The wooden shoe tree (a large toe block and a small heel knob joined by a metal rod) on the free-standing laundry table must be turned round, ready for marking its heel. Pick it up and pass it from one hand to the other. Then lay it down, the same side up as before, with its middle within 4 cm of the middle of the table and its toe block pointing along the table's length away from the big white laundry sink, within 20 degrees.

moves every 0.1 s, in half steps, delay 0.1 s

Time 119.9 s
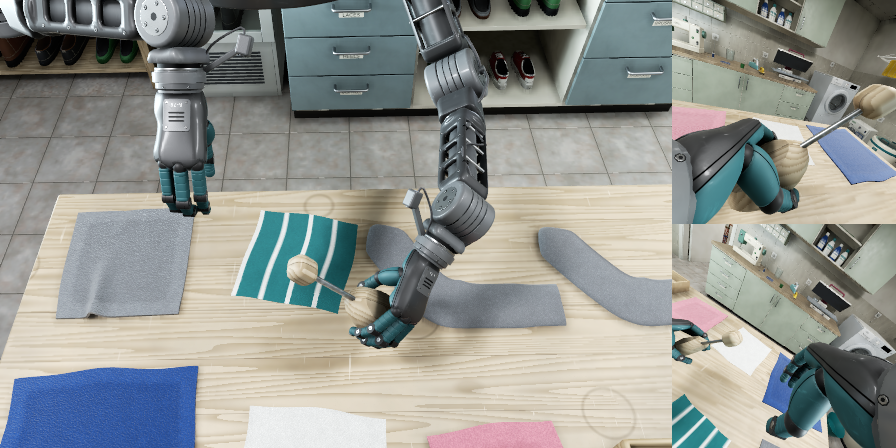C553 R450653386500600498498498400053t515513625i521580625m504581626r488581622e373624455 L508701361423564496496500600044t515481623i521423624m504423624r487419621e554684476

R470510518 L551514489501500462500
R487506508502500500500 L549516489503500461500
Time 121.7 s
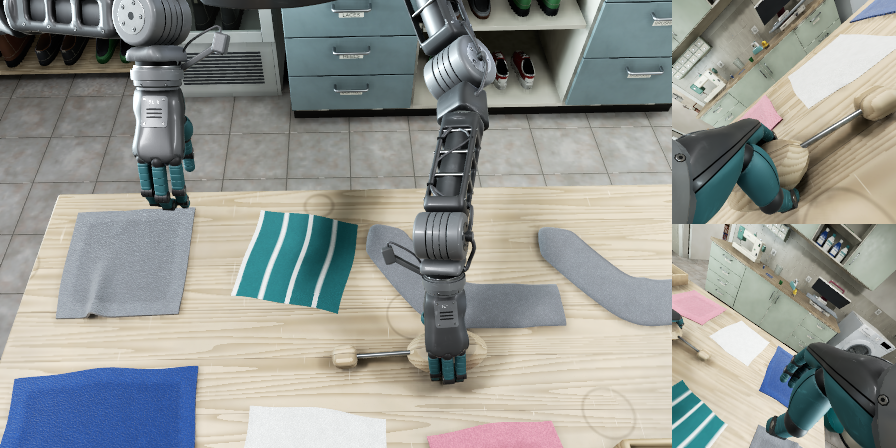C553 R443655390500600499498499400053t515513625i521580625m504581626r488581622e366626458 L539726355508600501497500600044t515481623i521423624m504423624r488420621e552672468

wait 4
L500498498
hold
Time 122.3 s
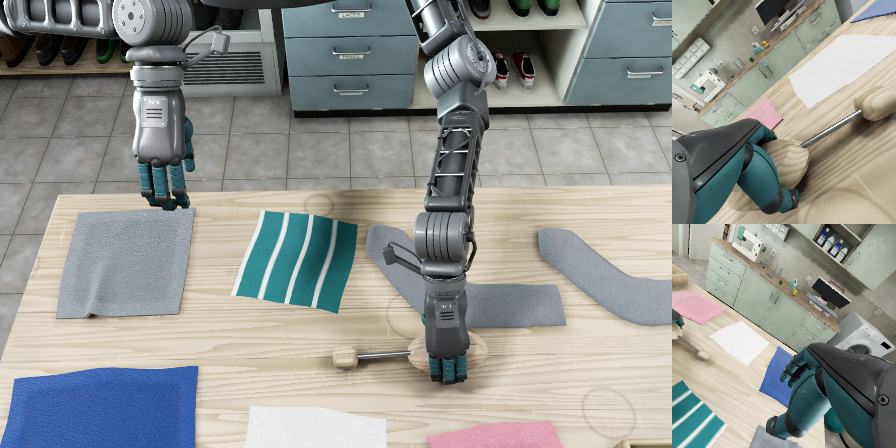C553 R443655390500600499498499400053t515513625i521580625m504581626r488581622e366626458 L539726355508600501497500600044t515481623i521423624m504423624r488420621e552672468

hold
hold
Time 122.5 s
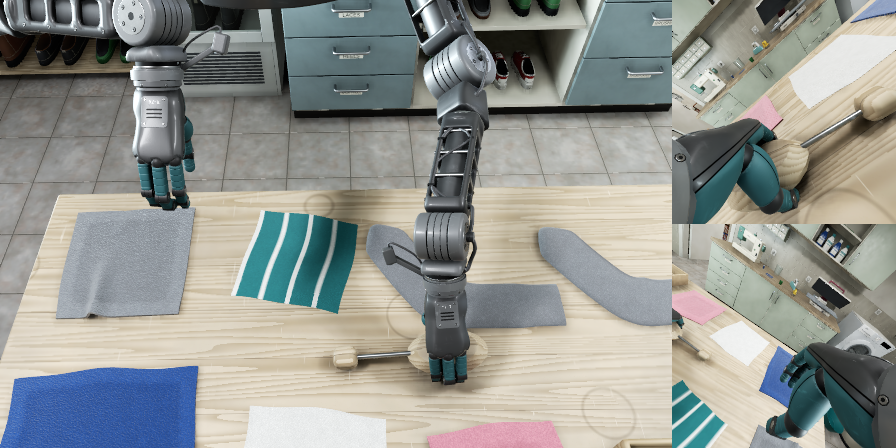C553 R443655390500600499498499400053t515513625i521580625m504581626r488581622e366626458 L539726355508600501497500600044t515481623i521422624m504423624r488420621e552672468

Lt500476495i500517497m500507499
Lt500492499i500506500m500502500r500501500
Lt500501500i500499500m500499500r500499500
Lt500502500i500497500m500497500r500497500
Lt500503500i500496500m500495500r500495500
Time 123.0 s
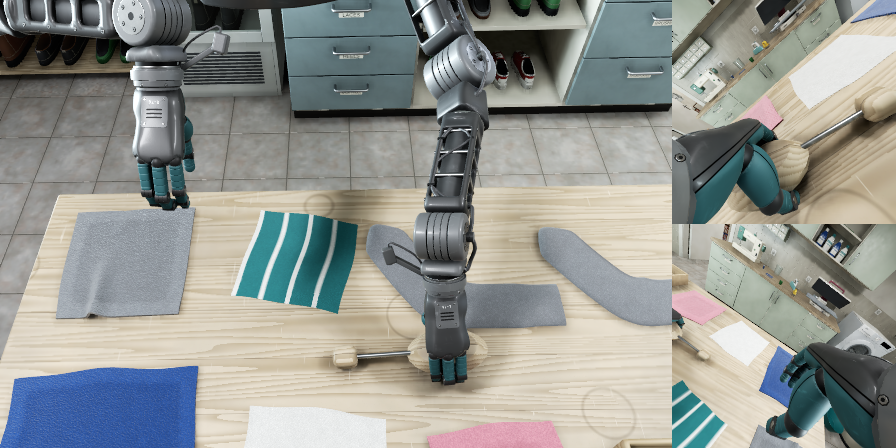C553 R443655390500600499498499400053t515513625i521580625m504581626r488581622e366626458 L539726355508600501497500600048t515484623i521421625m504422624r487419621e552672468

Lt500517501i500485500m500483500r500486499
Lt501524501i500477500m500477501r500478500
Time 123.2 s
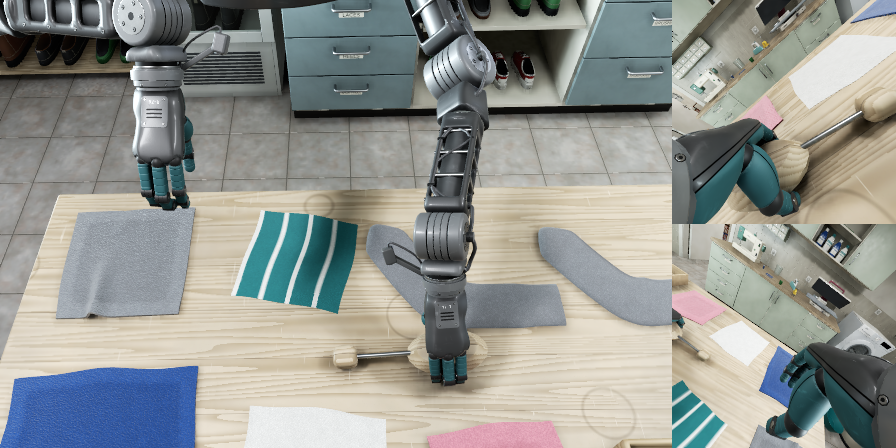C553 R443655390500600499498499400053t515513625i521580625m504581626r488581622e366626458 L539726355508600501497500600052t515486623i521419625m504419624r487417621e552672468

Lt501522499m500483500r500482500
Lt500510499i500494500r500493500
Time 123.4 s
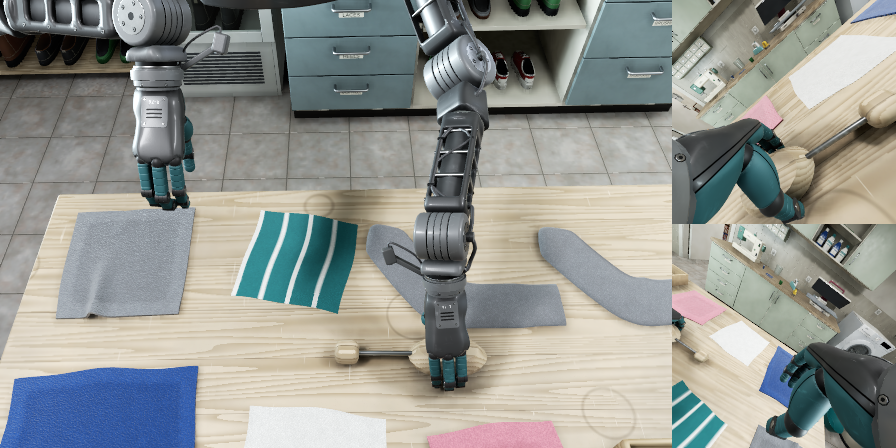C553 R443655389500600499498499400053t515513625i521580625m504581626r488581622e366626458 L539726355508600500497500600081t515501625i521404626m504405625r487404621e552672468

Lt499501500i500501500m500499500
L500498502
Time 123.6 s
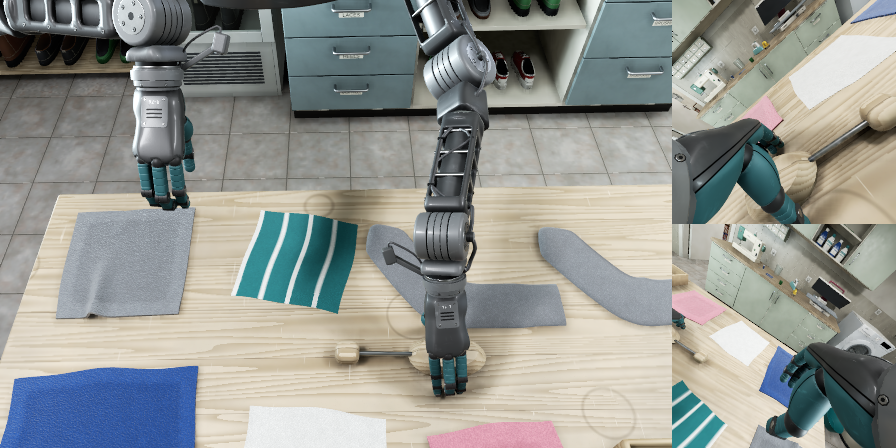C553 R443655389500600499498499400053t515513625i521580625m504581626r488581622e366626458 L539726355508600500497500600096t516511623i521396625m504398625r487395621e552672468

L500486502
L500468500
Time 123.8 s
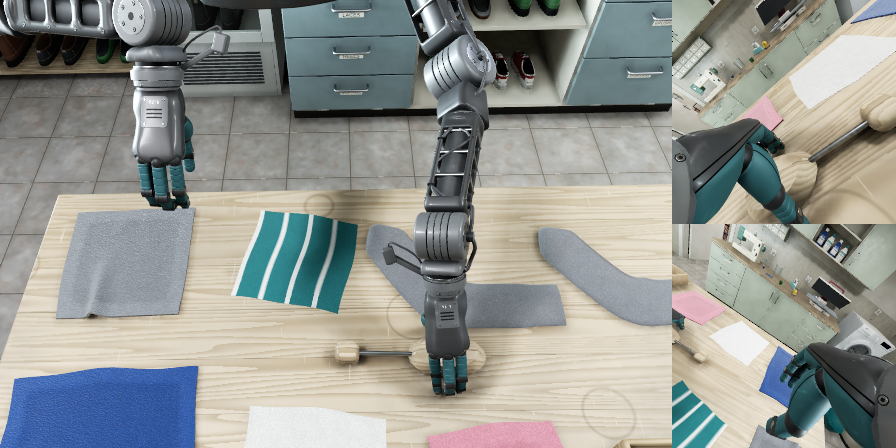C553 R443655389500600499498499400053t515513625i521580625m504581626r488581622e366626458 L539726355508600500497500600096t515510624i521401626m504398625r487397621e552672468

L502444500
L503424504
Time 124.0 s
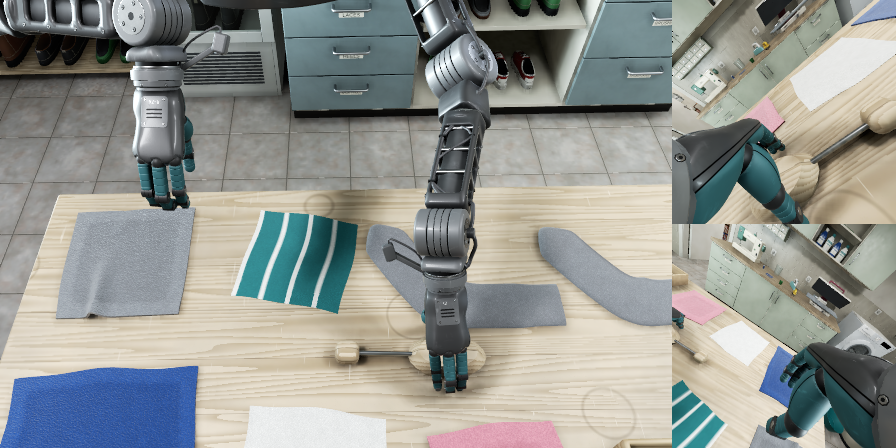C553 R443655390500600499498499400053t515513625i521580625m504581626r488581622e366626458 L539723355508600500497500600095t515509624i521402626m504398625r487397621e553671468

L510410513
L517404522
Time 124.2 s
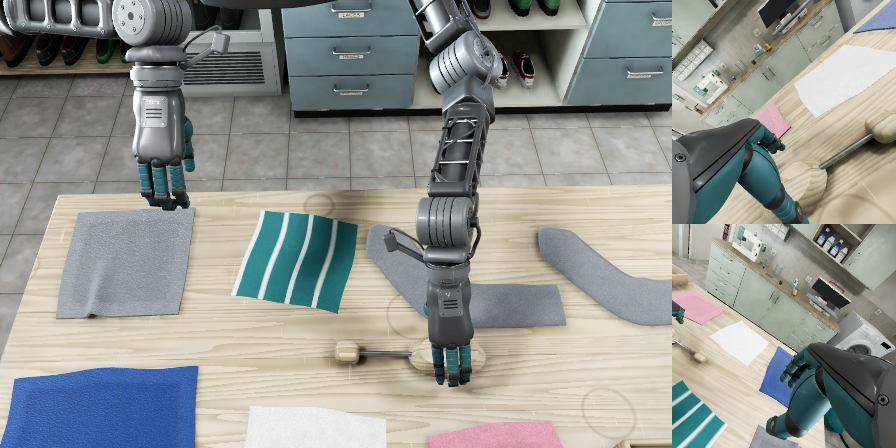C553 R443655389500600499498499400053t515513625i521580625m504581626r488581622e366626458 L539715356508600500497500600094t515509624i521402627m504398625r487397621e555670468

L528408538
L536420551
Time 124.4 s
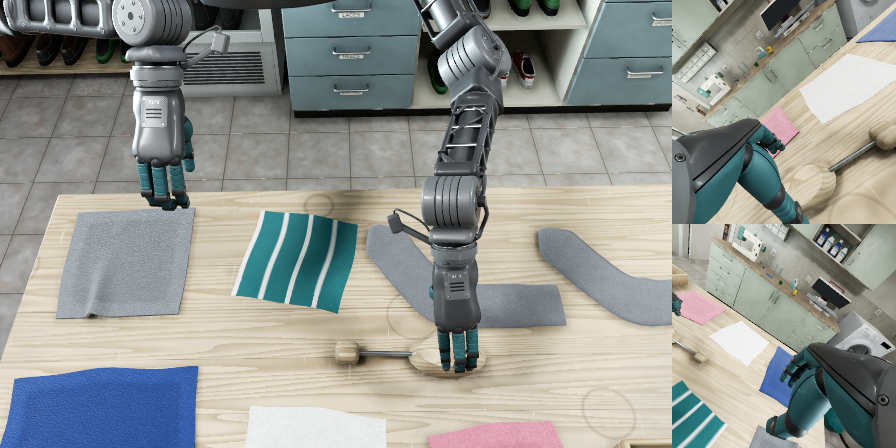C553 R443655389500600499498499400053t515513625i521580625m504581626r488581622e366626458 L541705358508600500497500600094t515509624i521402627m504398625r487397621e559668469

L538440557
L536456553
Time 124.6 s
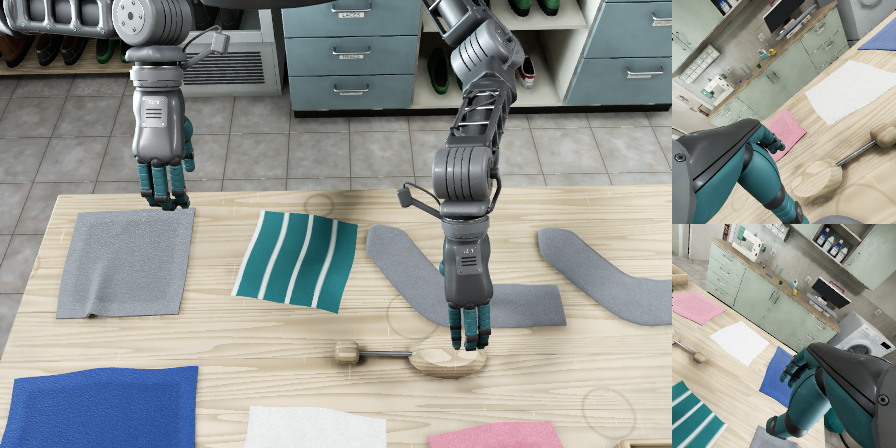C553 R443655389500600499498499400053t515513625i521580625m504581626r488581622e366626458 L544696363508600500497500600094t515509624i521402627m504398625r487397621e566667472

L528472542e545492530
L521482531
